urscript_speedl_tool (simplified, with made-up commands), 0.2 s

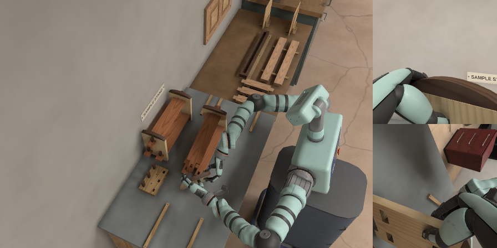R 53 1407 760, -81 58 -11, 36 33 -88, 10, tips 13 29 104, 17 51 105, 4 51 105. L -17 1379 740, -33 30 89, 81 57 11, 46, tips 20 -13 104, 19 -72 105, 4 -71 105. Base. Camera 2363, -2 80 60, 100 3 0

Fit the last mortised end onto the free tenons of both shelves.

right: speedl(in_tool([0.001, -0.001, 0.003, 0.00, 0.00, 0.00]), a=5)
right: rq_move(255)
right: set_thumb([0.000, 0.000, 0.000])
right: set_index([0.000, 0.000, 0.000])
right: set_middle([0.000, 0.000, 0.000])
left: speedl(in_tool([0.010, -0.015, -0.012, 0.05, 0.01, 0.05]), a=5)
left: rq_move(106)
left: set_thumb([0.020, -0.014, -0.005])
left: set_index([0.005, -0.010, 0.000])
left: set_middle([0.005, -0.015, 0.000])
set_base([0.000, 0.000, 0.00])
